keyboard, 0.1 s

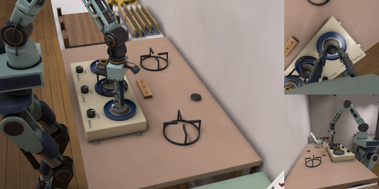R -90 843 1135, 1 100 1, -24 1 -97, 40. Base. Camera 966, 0 59 81, 100 0 0

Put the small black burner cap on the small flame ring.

> r1 z13
